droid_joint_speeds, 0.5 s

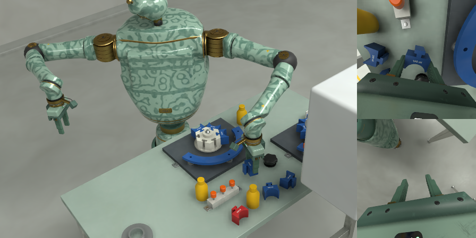R joints 89 90 -85 127 122 -107 -12, 335 -404 149, 0 0 -100, 99 -12 0, 47. L joints 98 61 -113 97 111 -80 -11, 470 367 45, 1 0 -100, -94 -35 -1, 54. Torso joints 354. Base. Camera 1765 278 1244, -80 -11 -59, -7 99 -8

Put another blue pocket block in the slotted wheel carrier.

[0.02, 0.01, 0.02, 0.01, 0.04, -0.04, 0.02, 0.57, 0.35, 0.12, 0.00, 0.81, 0.15, -0.37, -0.51, 0.60, -0.009, 0.000, 0.000, 0.000]
